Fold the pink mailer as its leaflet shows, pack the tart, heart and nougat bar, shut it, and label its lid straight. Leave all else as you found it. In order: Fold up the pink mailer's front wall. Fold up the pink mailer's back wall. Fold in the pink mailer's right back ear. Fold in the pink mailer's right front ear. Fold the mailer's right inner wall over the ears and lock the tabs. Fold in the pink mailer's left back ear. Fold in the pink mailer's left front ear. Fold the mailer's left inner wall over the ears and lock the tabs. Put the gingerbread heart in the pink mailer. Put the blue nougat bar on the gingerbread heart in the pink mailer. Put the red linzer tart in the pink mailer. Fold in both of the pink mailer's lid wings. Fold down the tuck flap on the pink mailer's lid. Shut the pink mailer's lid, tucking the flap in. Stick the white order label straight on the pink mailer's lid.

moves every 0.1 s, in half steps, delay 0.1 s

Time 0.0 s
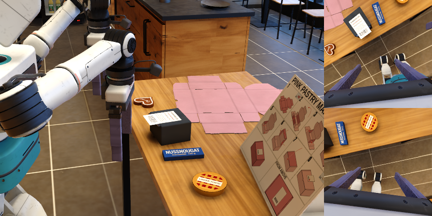C526 R476637476500600500491500400128e438580411 L453626550500600500491500400128e428571620

hold
R500494500 L500494500
R500482500e500482500 L500482500e500482500
R500466500e500464500 L500466500e500464500
R500454500e500456500 L500454500e500456500
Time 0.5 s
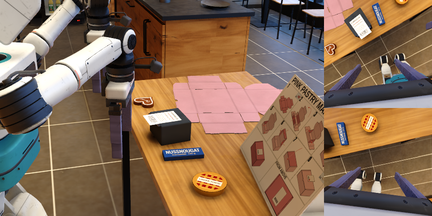C526 R476633476500600500491500400128e438579411 L453623550500600500491500400128e428570619

R500448500e498456501 L500448500e499456498
R500456500e498458501 L500456500e500460500
R500462500e500460500 L500462500e500462500
R500464500e500462500 L500464500e500462500
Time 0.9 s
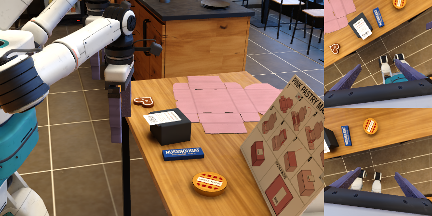C526 R476623476500600500491500400128e438569412 L453612550500600500491500400128e427560619

R500466500e502464499 L500466500e500462500
R500476500e503468497 L500476500e501466502
R500490500
L500500500
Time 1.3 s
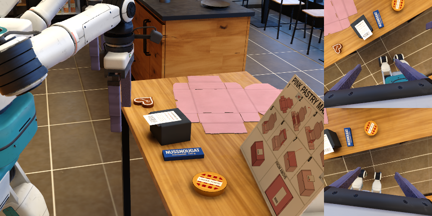C526 R475617476500600500491500400128e438560411 L453606550500600500491500400128e428551620

hold
hold
hold
B500500501
B500500505
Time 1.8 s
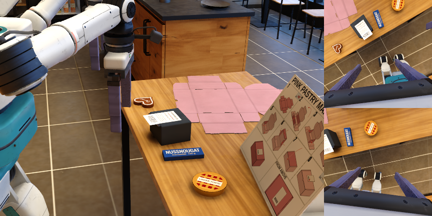C526 R476617476500600500491500400128e438561411 L453606550500600500491500400128e428551620

B499500511
B499500518
B499500525
R501500502 B498500532
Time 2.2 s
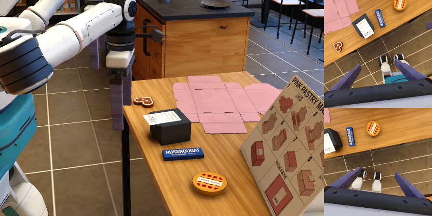C526 R476617479500600500494500400128e441561414 L452606553500600500494500400128e424551621

B498500539
R498500501 L498500501 B498500545
L500500503 B497500550
B497500555
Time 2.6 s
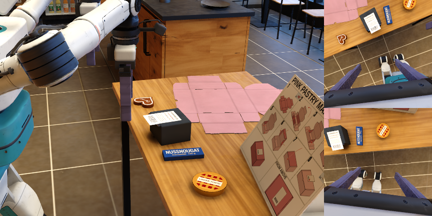C526 R478617492500600500506500400128e451561423 L445606562500600500506500400128e409551627

R498498501 B497500560
B497500565
B496499569
B496499573
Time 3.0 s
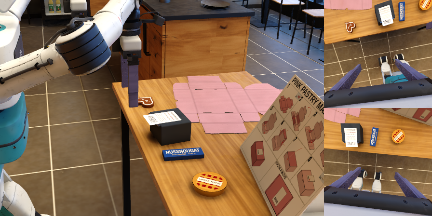C526 R478617513500600500524500403128e464561439 L432606575500600500524500403128e385551632

R500500500 B496500575
B496500578
L498500501 B496500580
B496500581
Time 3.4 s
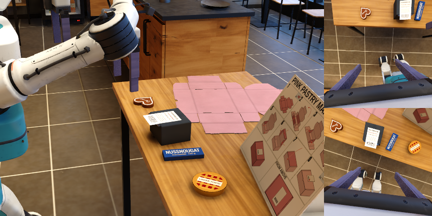C526 R472617538500600500546500411128e476561463 L413606588500600500546500411128e354552632

B496500581
B495499581
B495499581
B496500580
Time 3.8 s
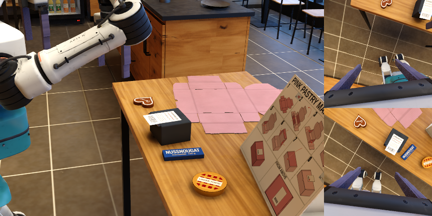C526 R459617562500600500567500426128e481561491 L390606596500600500567500426128e321552624

B496500578
B496500575
B496500572
B497499569
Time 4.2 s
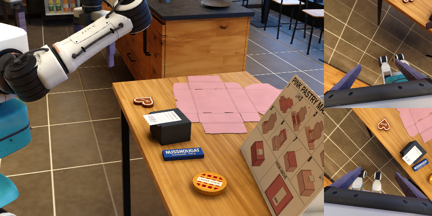C526 R442617582500600500583500444128e480561519 L366606598500600500583500444128e292552608

B497499565
B497500561
B497500556
L500500500 B497500550
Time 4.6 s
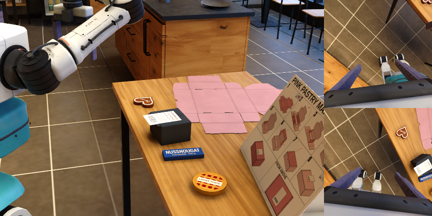C526 R424617595500600500593500462128e474561541 L346606595500600500593500462128e272552590

B498500544
R502500499 B498500538
B498500532
B499500526
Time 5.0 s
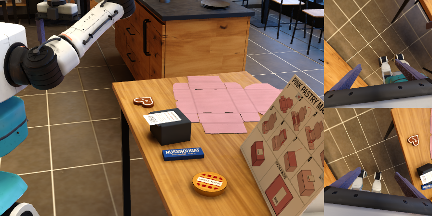C526 R410617602500600500597500476128e468561555 L333606591500600500597500476128e260552576

L503500500 B499500519
B499500511
R503500500
B504500496
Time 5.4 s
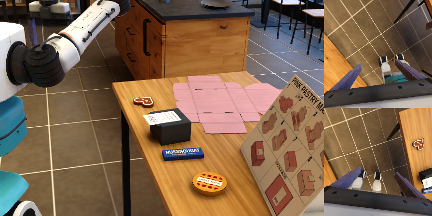C526 R403617604500600500598500482128e464561561 L328606588500600500598500482128e256551569

B510500487
R501502502 B518500478
B525499468
B532499459
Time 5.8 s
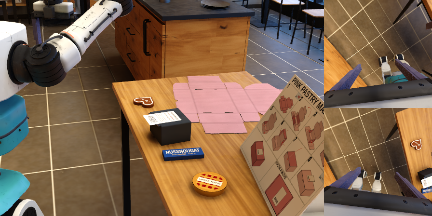C526 R410617607500600500597500477128e470561561 L333606595500600500597500477128e262551583

L504500502 B539498450
R503500500 B544498443
B549497437
B553497432
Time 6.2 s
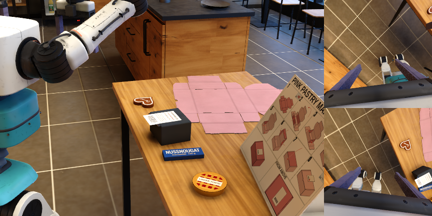C526 R428617614500600500593500464128e480561561 L350606614500600500593500464128e276551608

B556496427
B558496424
B559495422
B560495422
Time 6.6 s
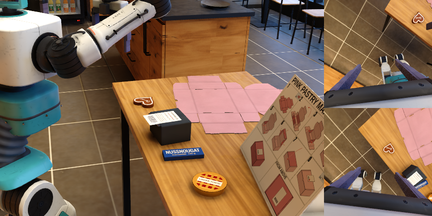C526 R458617621500600500583500444128e497561557 L383606637500600500583500444128e309551648

B559496423
B558496425
B555496428
B552497432
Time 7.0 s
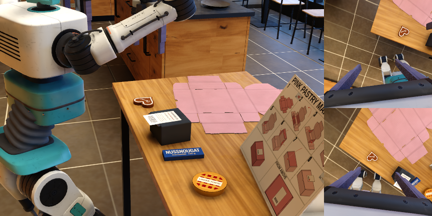C526 R496617619500600500565500424128e518561546 L427606655500600500565500424128e365551688

B547497438
B542498445
B537498452
B531499460
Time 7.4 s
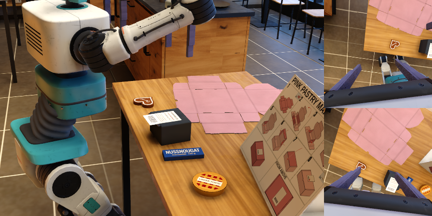C526 R519617613500600500551500414128e526561539 L457606660500600500551500414128e395551701

B524499469
R498500501 B516500479
B508500489
L496500501
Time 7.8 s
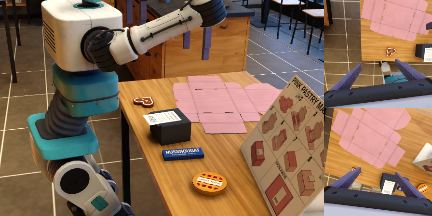C526 R532617607500600500542500409128e532561533 L475606660500600500542500409128e418551707

hold
hold
R500500500
hold
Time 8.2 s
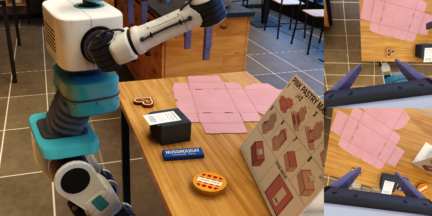C526 R532617607500600500542500409128e532561533 L475606660500600500542500409128e418551708

hold
R493508504502502506460 L504502489493498501460
R485518510507504515460 L510506474486496501460
R471530518513508525460 L518510452471494503460
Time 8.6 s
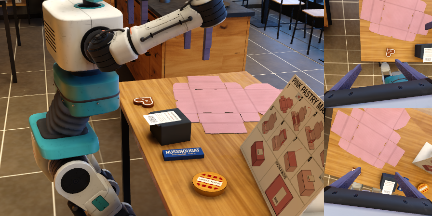C526 R531617607498600501541502409128e532561533 L476606659500600498542498409128e419552708

R459540529519514536500 L524510429457490504500
R446542539525522549500 L535502410443482506460e514530514
R439536545528530562500 L544486396429474509460e512538518
R441522554531542573500 L560462394418462513460e515550521
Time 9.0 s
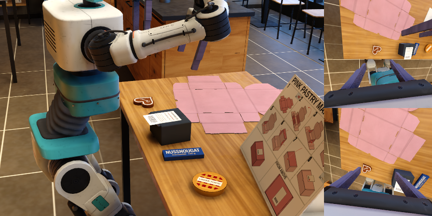C526 R521626615467592519523528407128e537577526 L483608642499592461553467422072e423559711

R453506562533552581500 L578438400409454518460e513558523
R479486563530560584460 L595418427407446522460e508560522
R510472559526566585460 L609406463408442526478e504562520
R545468551520570582460 L618406502412440531500e497560518
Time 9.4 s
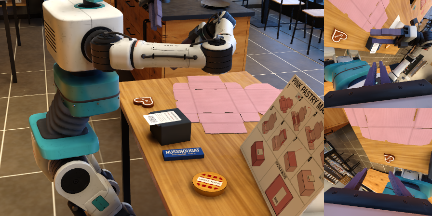C526 R513627626438558553470545416074e537593518 L498596624509555417576442470001e426568714

R574470540515570578460 L626412537415438536500e494556515
R598476528511570576466 L627424567419438537500e490552513
R616486516507570575500 L623440593422440538500e490550510
R629496500504568571500 L618462616425442541500
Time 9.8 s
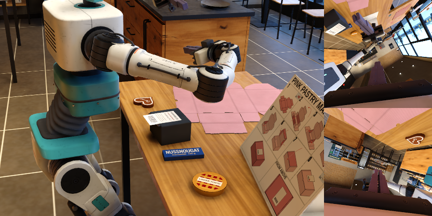C526 R531620636460512591409509459000e531610503 L528575633549499413584475547000e425582718

R636508487503566570500 L608482629429442543500
R636520474502564568500 L593504636432444543500
R632528462501562564500 L579522637432448543500
R624534453499560562500 L562540633435450543500
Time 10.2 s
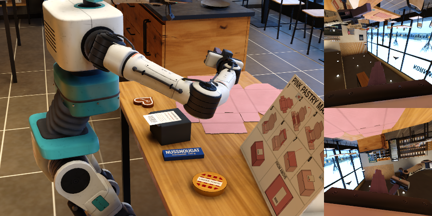C526 R557622633501501600407463501000e527614497 L549572658580482442561526575000e423590719

R612540444498558561500 L544556624439452545500
R597540439497556559500 L526568611441454545500e499568493
R583542434497552559500 L510574598446456544500
R565540434497550557500e500472487 L493580580449460545500
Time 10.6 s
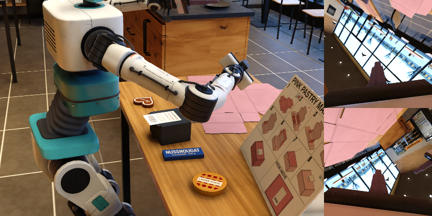C526 R582631621541513590443426536000e524613492 L559584685598495481516575565000e422604718

R546536434496548552500e500476490 L478584562451462545500
R526530434495544551500e500474490 L463584543456464544500
R509522438494540549500 L448582527460464546500
R492514442492538548500 L431576510466468546500
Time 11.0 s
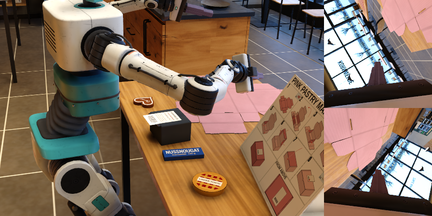C526 R593639606560537571494414550000e524607489 L554603699596527506473591530000e422607718

R477504444491536546500 L418572497470470548500
R460492445490532542500 L406564489475472549500
R446482446486528537500 L398554483481476546500
R436472447485524533500 L398540480487480541500
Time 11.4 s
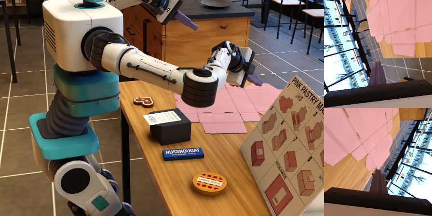C526 R588640594560562551537422551000e524601488 L537618699578561517439579498000e421603719

R433466446484522528500 L405530482492484538500
R437464448484518521500 L419520486496488529500
R442466454484514515500 L434512489499490524500
R450468461486512511500 L455508493501494517500
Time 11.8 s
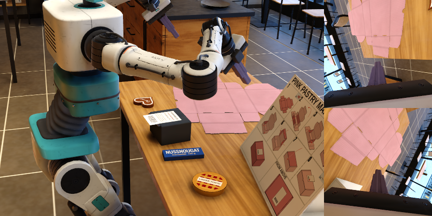C526 R574633581552579533561438550000e524594487 L516625695556580520421559484000e420600719

R461474468489508509500 L475504495500498510500
R475482479492504506500 L489502499499498506500
R487490487494504502500
R493496495
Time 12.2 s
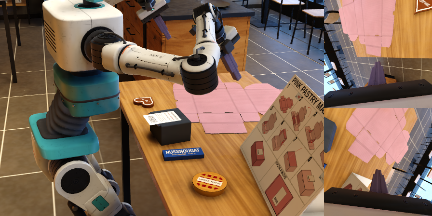C526 R565627574548584523568447551000e523591487 L509626694548585522417552481000e420599719

R499498498500500500500
hold
R501500502
R498502504500500500540 L503502497499498498540
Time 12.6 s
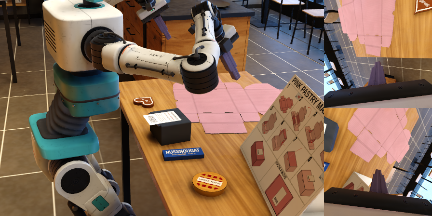C526 R564627573548585522569448550000e524591487 L509627694548585522417552481000e421599719

R491512515500504503540 L512512490496490501540
R480526529499510508540e523496535 L528526480490480503540
R466544551500518516540e538498562 L550544467483466504540e577514481
R454558566498524520540 L566558454478452505540
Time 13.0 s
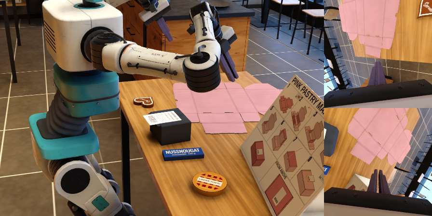C526 R562629577547586520572450548017e526590491 L512629692545586522418550472004e426600718

R447568577498526523540 L577568445474444506540
R442570581498528523540 L583576440469440507540
R441572582499530524540 L587578439469436507536
R442572584499530524532 L586578438471436506500
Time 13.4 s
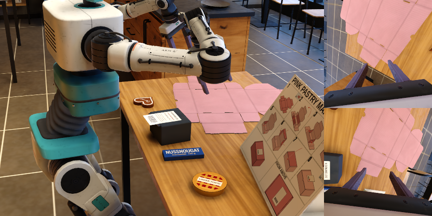C526 R548646595533594509589466530107e538596519 L531646678529594519440534428094e456609704

R442572584501528523500e508532602 L584574439470438504500
R441570582501528523500 L581572441470440504500
R444566577499526521500 L575564449474446503500
R450560569501522520500 L564556455478454502500
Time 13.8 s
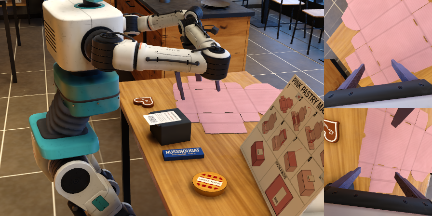C526 R537660612519598503598481511128e538601536 L547661667518598510475515404100e469613690

R463544553501518514500 L552548465483464501500
R477526535502512509500 L538540477487474500500
R488512517501504504500 L521538488493486498500
L509538498
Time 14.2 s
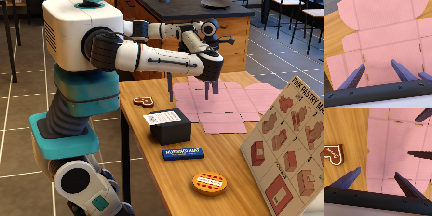C526 R528670623507600500600493497128e536608549 L558672658513599502504501400100e477615675

L501534502
L501526502
L501516502500500500500
hold
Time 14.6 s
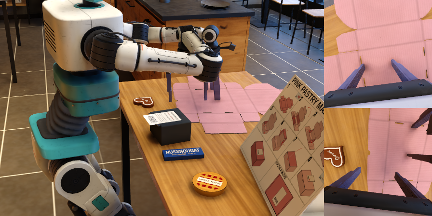C526 R528670624507600500600493497128e535608550 L559678658514599501505500400100e477618674

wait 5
R503502500
hold
R503502500
hold
hold
R506520501 L501522502
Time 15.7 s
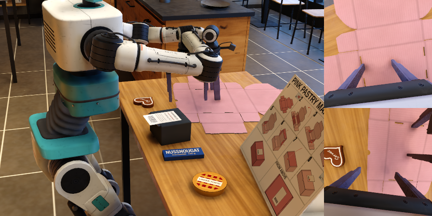C526 R528670624507600500600493497128e535609550 L559678658514599501505500400100e477618674

R509536498 L501528502
R512536498 L501532502
R513528500 L501536502
R515520503 L501538502
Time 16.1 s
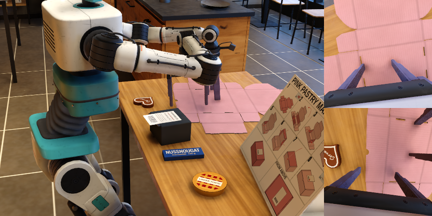C526 R529676624507600500600493497128e535611549 L559678658514599501505500400100e477618674

R520512502
R521506504
R525504503
R523504502
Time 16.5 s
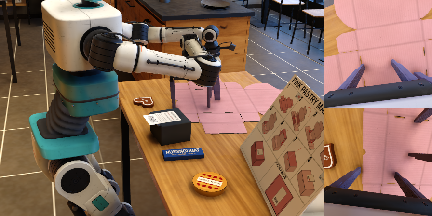C526 R532678624506600500600494497128e535612549 L559678658514599501505500400100e477618673

R520504502503500497500
R520500502515502496500
R518494500526504494500
R517492502532504495500
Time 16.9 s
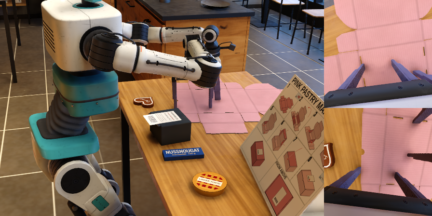C526 R533678624506600505600495498128e535613546 L560678658515599501506500400100e478618673

R514490504531502493500e502504433
R512490508518492493500
R510492515505482493500
R510496518499478493500
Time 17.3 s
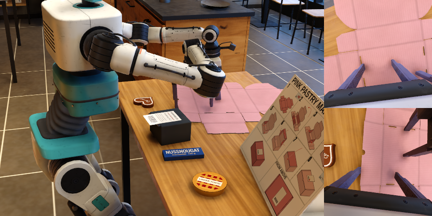C526 R534676624508597524600491501128e536614534 L560678658515599501506500400100e478618673

R508494516499480493500
R509488511501490492500
R511484507501498492500
R514480504502502490500
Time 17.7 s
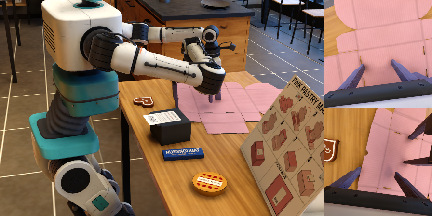C526 R534675626509597524598487513128e536613535 L560678658515599501506500400100e478618673

R514476504501504489500
R515474503497504487500
R517472505496504485500
R518470503495504484500
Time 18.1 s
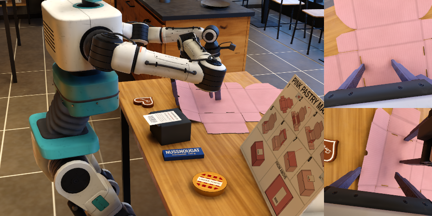C526 R534670626517596523597480513128e537610537 L560678658515599501506500400100e477618673

R519468505493504485500
R522470505493504488500
R522476505494504492500
R517486505495502497500
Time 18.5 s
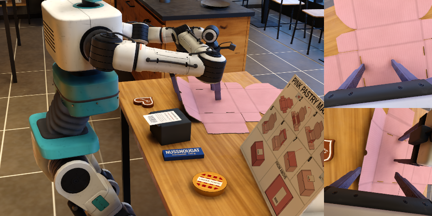C526 R536664626527595517595471512128e537606542 L560678658515599501506500400100e477618673

hold
hold
hold
hold
R521490504499502498500
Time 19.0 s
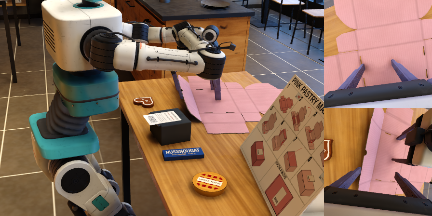C526 R538662626528595515595470512128e537604544 L560678658515599501506500400100e477618673

R534482503493504498500
R547482500489508499500
R556490496487512497500
R562496491490512498500
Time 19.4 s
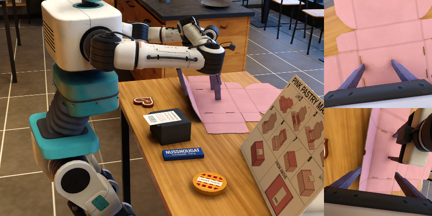C526 R544659626528596508595472510128e537602547 L560678658515599501506500400100e477618673

R563502492493508498500
R563508495
R560514500
R552520501e500498497
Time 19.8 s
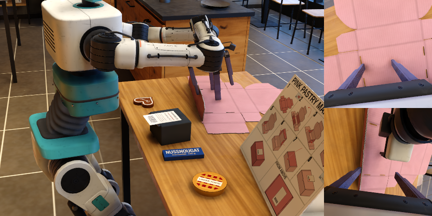C526 R555659625528596502596472506128e537600549 L560678658515599501506500400100e477618673

R542522501
R535522502
R527520501
R506506501
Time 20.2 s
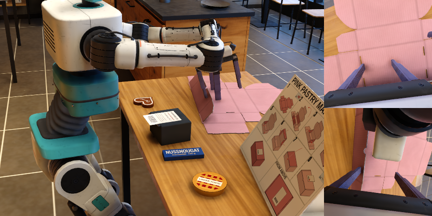C526 R563662626528596502596472507128e537600550 L560678658515599501506500400100e477618673

R484490500
R467482498
R459486497
R458498499499500506500
